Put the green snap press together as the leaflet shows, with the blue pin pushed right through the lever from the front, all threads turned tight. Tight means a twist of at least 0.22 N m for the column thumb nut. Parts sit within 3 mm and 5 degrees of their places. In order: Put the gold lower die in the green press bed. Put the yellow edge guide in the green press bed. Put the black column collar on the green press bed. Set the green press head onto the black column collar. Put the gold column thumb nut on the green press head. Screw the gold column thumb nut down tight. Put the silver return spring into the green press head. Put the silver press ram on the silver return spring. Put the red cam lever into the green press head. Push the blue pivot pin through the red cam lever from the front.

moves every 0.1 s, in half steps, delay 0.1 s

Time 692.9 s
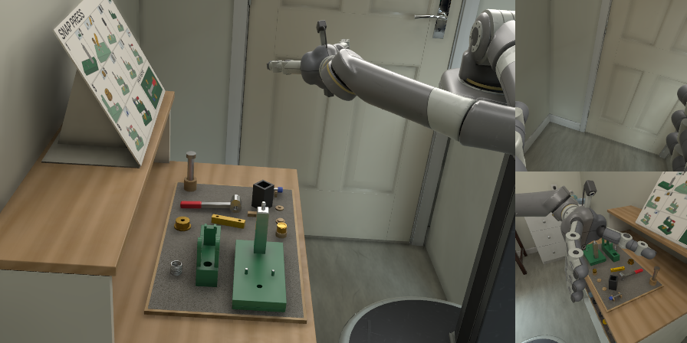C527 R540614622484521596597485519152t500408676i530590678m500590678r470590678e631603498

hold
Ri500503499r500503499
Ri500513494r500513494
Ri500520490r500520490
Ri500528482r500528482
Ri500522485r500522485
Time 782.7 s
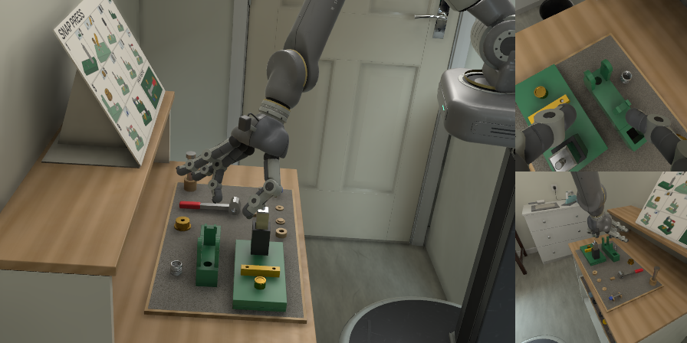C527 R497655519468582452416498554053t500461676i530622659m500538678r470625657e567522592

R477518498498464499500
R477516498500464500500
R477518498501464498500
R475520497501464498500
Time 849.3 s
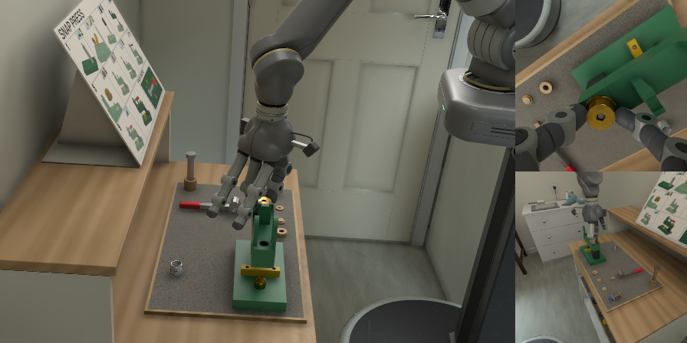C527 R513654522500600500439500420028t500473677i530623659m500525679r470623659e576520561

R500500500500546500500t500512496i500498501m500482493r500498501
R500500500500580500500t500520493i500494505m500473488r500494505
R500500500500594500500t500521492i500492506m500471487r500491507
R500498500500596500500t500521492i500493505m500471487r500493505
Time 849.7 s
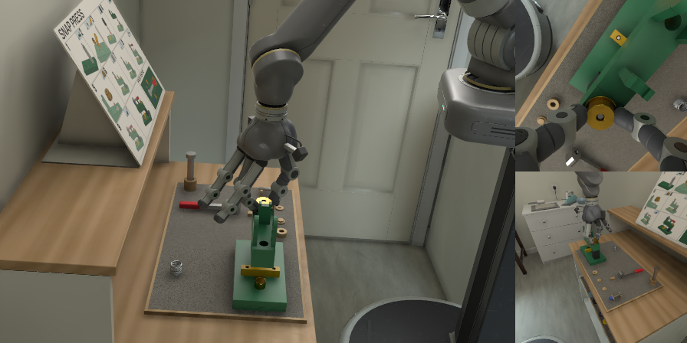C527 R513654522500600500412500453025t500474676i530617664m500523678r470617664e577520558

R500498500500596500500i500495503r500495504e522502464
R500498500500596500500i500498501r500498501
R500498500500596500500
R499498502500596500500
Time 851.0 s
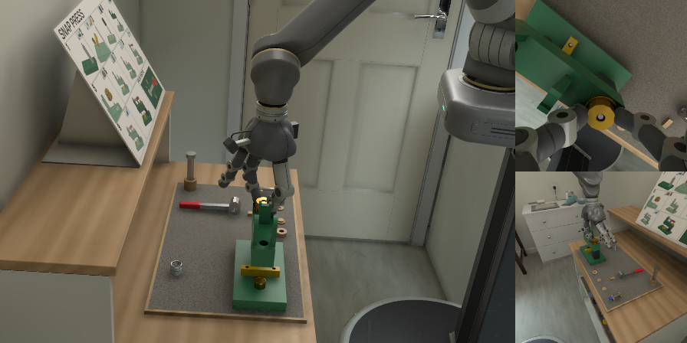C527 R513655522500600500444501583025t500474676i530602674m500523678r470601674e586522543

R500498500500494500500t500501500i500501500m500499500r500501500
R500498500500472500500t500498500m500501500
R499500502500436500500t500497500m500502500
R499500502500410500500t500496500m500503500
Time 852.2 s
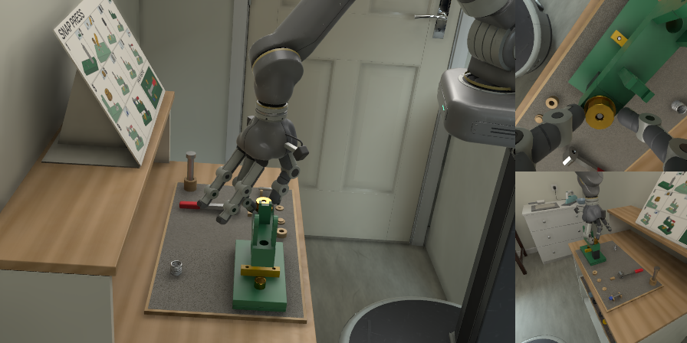C527 R512654522500600500424500435035t500470676i530617664m500529679r470621660e577520559

R499500502500466500500r500503498
R500500500i500503497r500505496
hold
Ri500502498r500502498
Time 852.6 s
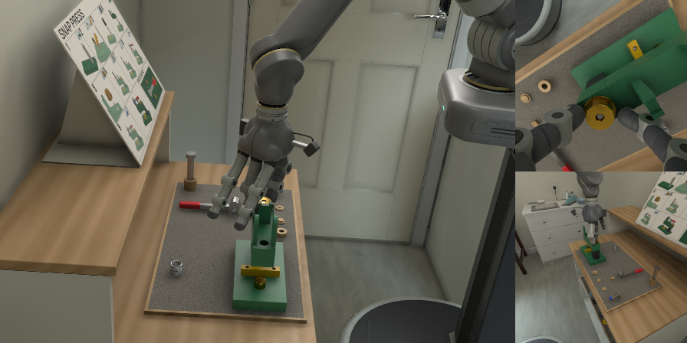C527 R513654522500600500442500418035t500470676i530623659m500529679r470624657e575520562

R501498503500502500500t500504500m500494499
R500500500500504500500
R500500500500506500500t500504500
R500500500500508500500t500499500m500495500r500502498
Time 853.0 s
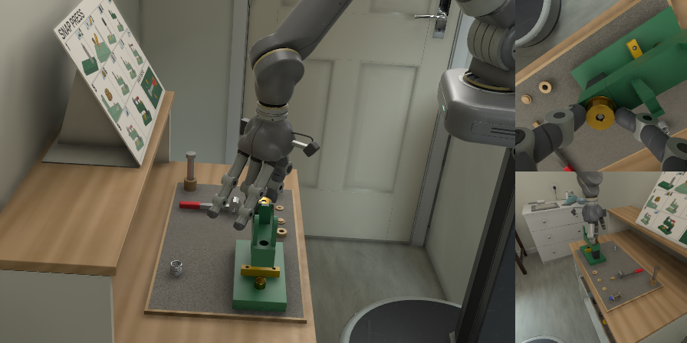C527 R513654522500600500440500420029t500472676i530622659m500525678r470623659e576520562

R500500500500526500500t500506498i500501499m500491497r500501499
R500500500500556500500t500513496i500498502m500480493r500497502
R500500500500576500500t500520493i500494505m500472488r500494505e516500470
R499498502500582500500i500492507r500492506
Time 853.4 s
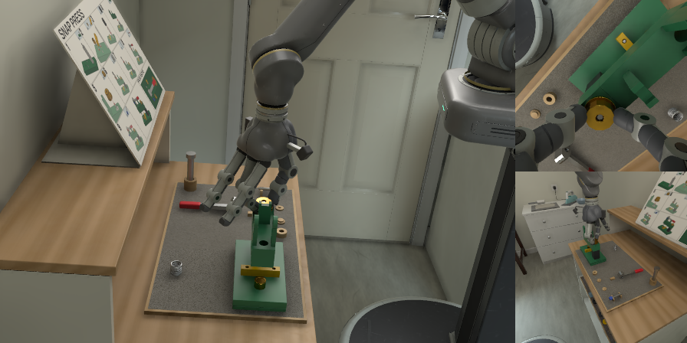C527 R513655522500600500414500448025t500474675i530619662m500522677r470617664e578520557

R500498500500582500500t500519493i500491507r500494505
R502500501500582500500i500493505m500473488r500495503
R502498501500564500500i500495504r500498501
R500498500500530500500r500498501
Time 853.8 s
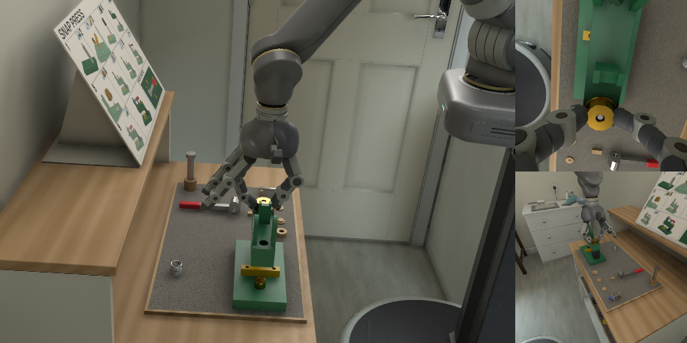C527 R513655522500600500400500504024t500474675i530610669m500522677r470609670e581520552

Rr500494503
hold
Rr500494504
R500498500500522500500t500524490m500465483r500494503
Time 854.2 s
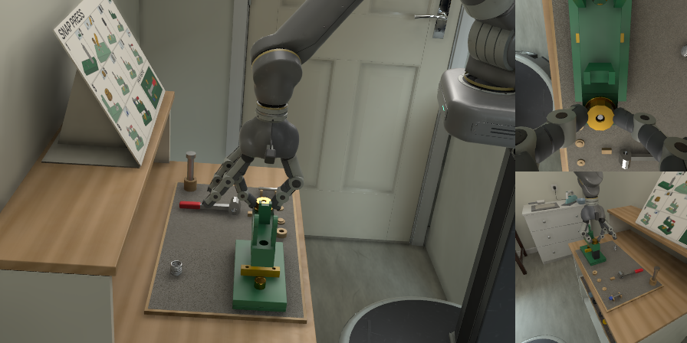C527 R513655522500600500400500507024t500474675i530606671m500522677r470603672e581520552

R502498501500562500500t500525490m500463482
R502498501500568500500t500526489m500463481r500498501
R500498500500534500500m500462481r500497501
R500498500500508500500
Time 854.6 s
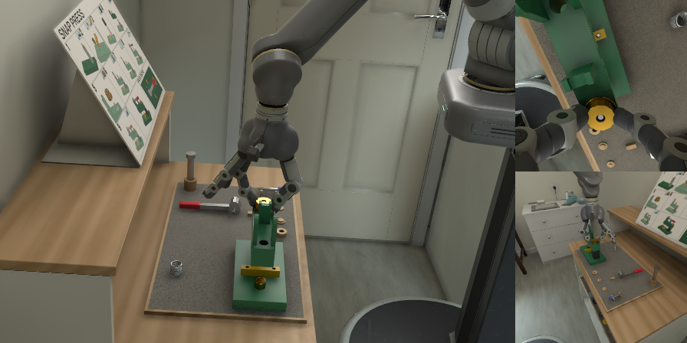C527 R513655522500600500410500543024t500475675i530606671m500522677r470599675e583521548

hold
Rr500498501
hold
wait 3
R500496500500530500500t500523490m500465483r500499500
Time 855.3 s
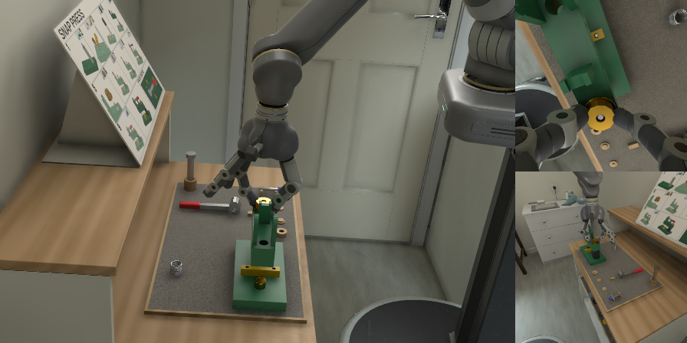C527 R513655522500600500410500543024t500475675i530606671m500522677r470595676e583521548

R500496500500560500500t500522492m500467485
R500498500500568500500t500521492m500468486
R500498500500562500500t500520492m500469486
R500496500500538500500t500519493m500470487
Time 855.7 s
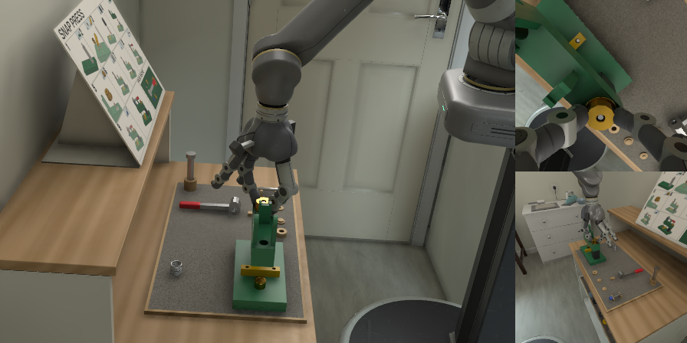C527 R513655522500600500439500579024t500475675i530606671m500522678r470594676e585522544

R500496500500514500500
hold
Rm500471487
Rt500514495i500501499m500478491
Rt500505499m500492498
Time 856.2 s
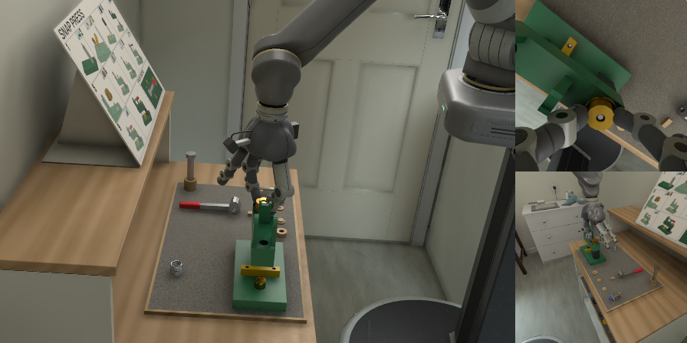C527 R513654522500600500444500583024t500474675i530606671m500522678r470594676e586522543

Rt500499500i500501500m500501500
Rt500498500m500502500
Rt500497500i500503498m500503500
hold
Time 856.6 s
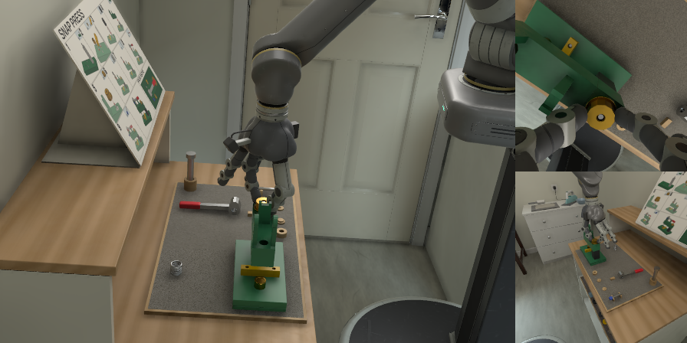C527 R513654522500600500444500583029t500472676i530605672m500525678r470594676e586522543

Ri500500501
Ri500507495m500502500r500511494
Ri500510493r500517491
R502502501500496500500i500513490r500517491
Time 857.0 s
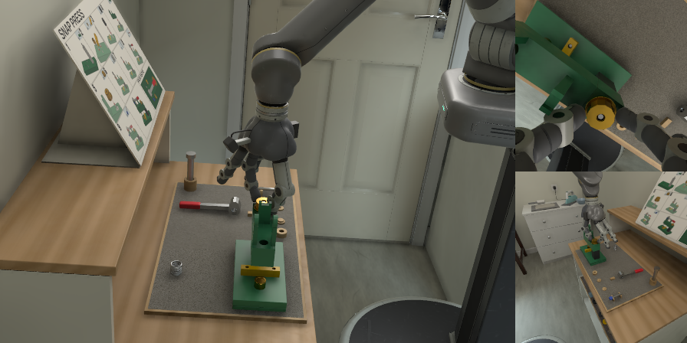C527 R513654522500600500444500583033t500471676i530606671m500527678r470599674e586522543

R502502501500488500500t500499500i500510493r500516490
R500500500498458499500i500505496r500514490
R500498500498426499500i500505496r500512491
R499498502500412500500i500507494
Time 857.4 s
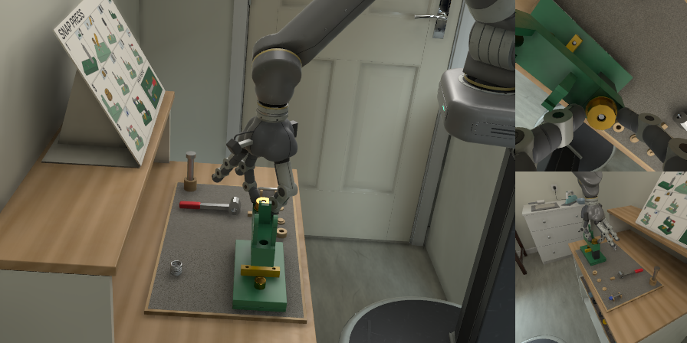C527 R513654522500600500426500567034t500470676i530617664m500528678r470619662e584521547

R500500500500410500500i500508493r500504497
R498500499500410500500
R500500500500410500500i500503497
R500498500500410500500
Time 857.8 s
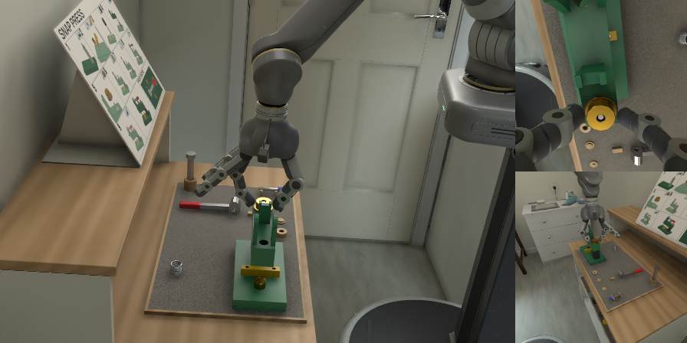C527 R512654522500600500400500504034t500470676i530624657m500528678r470624658e580520553

R500498500500410500500
R500500500500410500500e487498523
R502500501500416500500
R503500499500450500500
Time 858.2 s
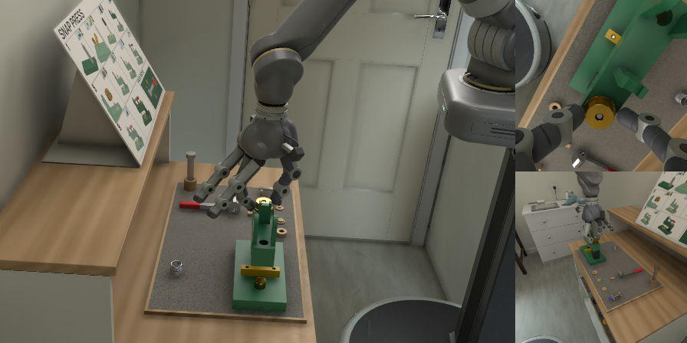C527 R512654522500600500417500445034t500470676i530624657m500528678r470624657e578520558

R500500500
hold
hold
hold
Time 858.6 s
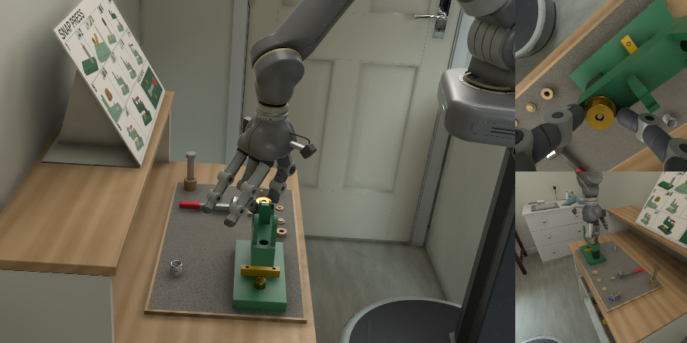C527 R513654522500600500431500428034t500470676i530624657m500528678r470624657e577520560

R500500500500500500500
Rt500505500m500495500
R500500500500504500500
R502500501500506500500t500502500m500495500
R500500500500506500500t500499500m500494500
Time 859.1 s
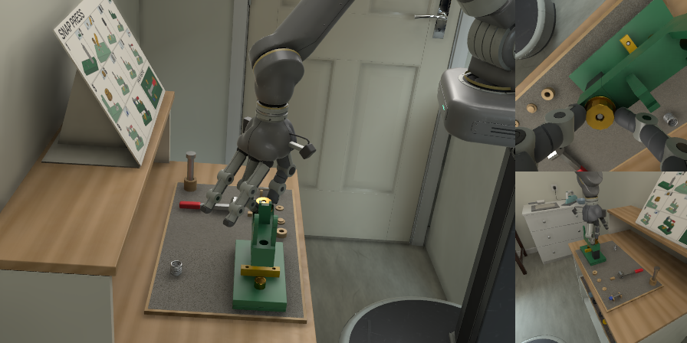C527 R513654522500600500429500429029t500472676i530624657m500525679r470624657e577520559

R500500500500506500500t500506498i500499501m500491497r500499501
R500500500500504500500t500517494i500494505m500477490r500494505
R501500503500522500500t500526489i500493506m500465482r500493506
R501498503500556500500t500527489i500492506m500462481r500493506
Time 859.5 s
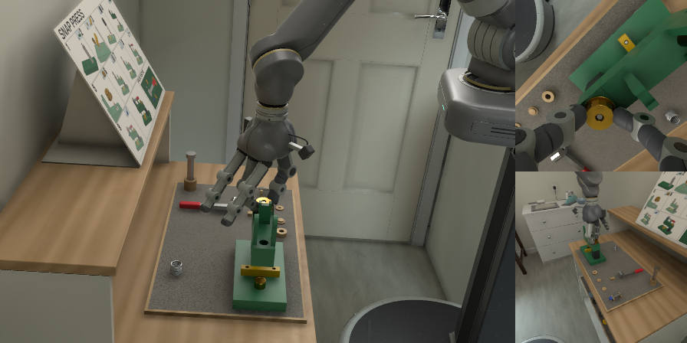C527 R513654522500600500425500433025t500473676i530622659m500522678r470622659e577520559

R500498500500558500500t500527489i500492506m500462481r500492506
R500498500500530500500i500492506r500492506
Ri500492505r500492506
Rt500526490i500492505r500492505
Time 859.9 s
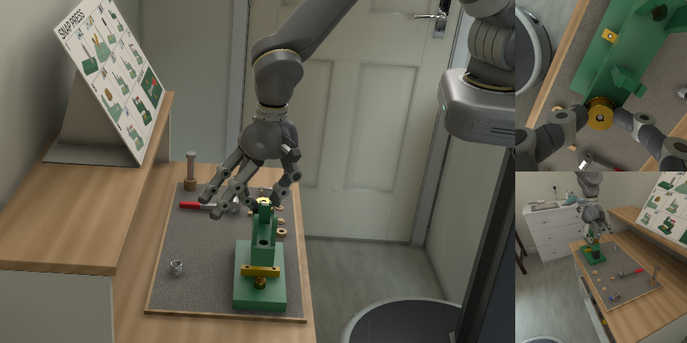C527 R513655522500600500409500459024t500474675i530611667m500522678r470612667e578520556

Ri500492505r500492505
R500498500500522500500i500492505
R499498502500562500500i500492505r500494503
R499498502500568500500i500492504r500495503
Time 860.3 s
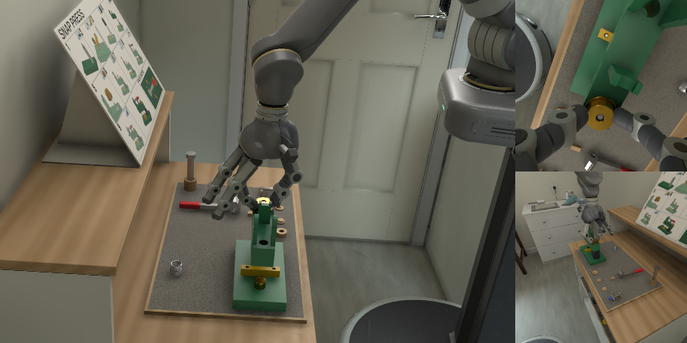C527 R513654522500600500404500472024t500474675i530603672m500522678r470604672e579520556

R500498500500536500500
Ri500496502r500496502
hold
hold
R500498500500524500500
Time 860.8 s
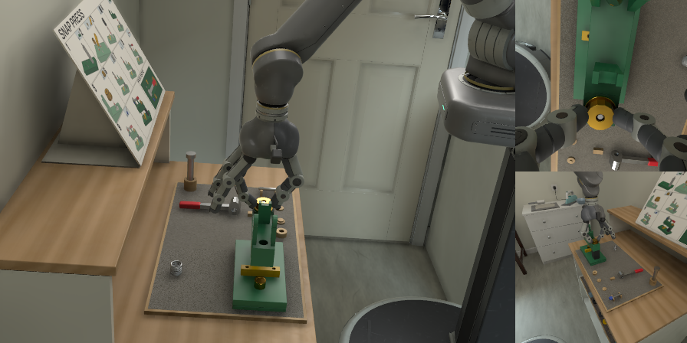C527 R513654522500600500400500495024t500474675i530596676m500522678r470598675e580520553

R500498500500542500500i500499500r500498500
R500498500500530500500
R499498502500512500500i500499500r500498501
hold
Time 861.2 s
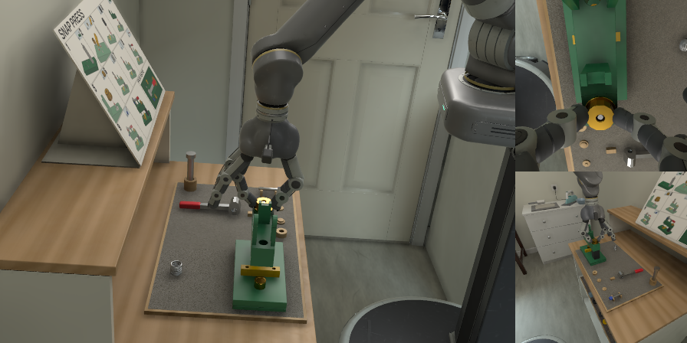C527 R513654522500600500401500515024t500474675i530595676m500522678r470596676e581520551

hold
Rt500513495m500480492r500499500
Rt500500499m500499500r500500499
Rt500498500m500501500
Rt500498500m500503500
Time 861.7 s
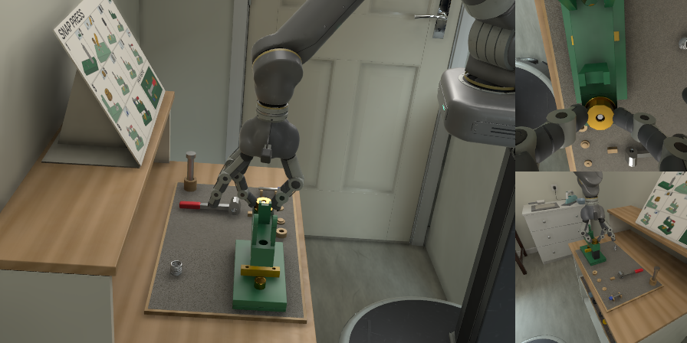C527 R512654522499600500401499515027t500473676i530594676m500523678r470595676e581520551

Rt500498500m500503500r500501500
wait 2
Rt500499500
hold
R502500501500496500500t500501500i500514493m500502500r500513493
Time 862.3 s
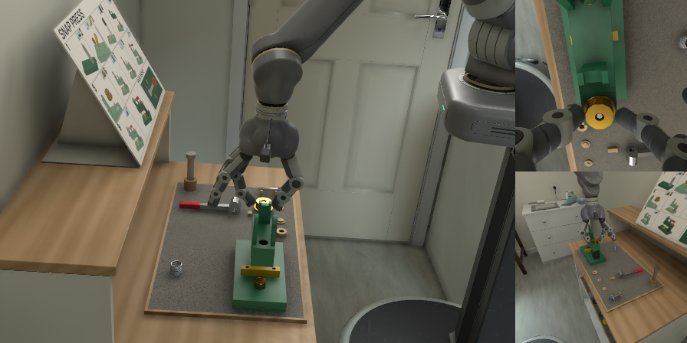C527 R512654522500600500401500516032t500470676i530594676m500526678r470596676e581520551

R500500500500476500500t500501500i500517491r500517491
R500500500500446500500t500501500i500517490r500517490
R500500500500428500500t500499500i500516489r500516489
R500500500500424500500t500499500i500514489r500513490
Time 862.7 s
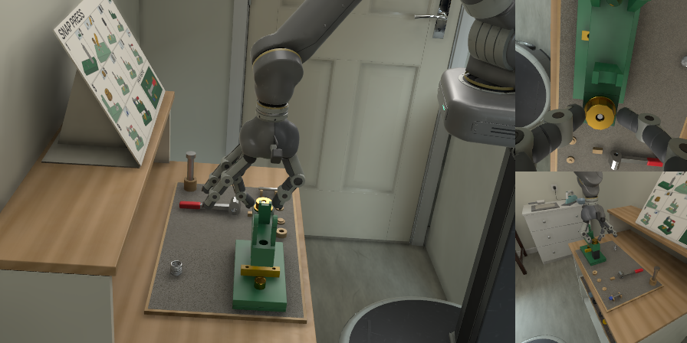C527 R512654522500600500401500488033t500470676i530611667m500528678r470612667e580520553

R500498500500422500500
R500498500500422500500i500506495
R500500500500440500500r500502498
R500500500501472498500i500502499
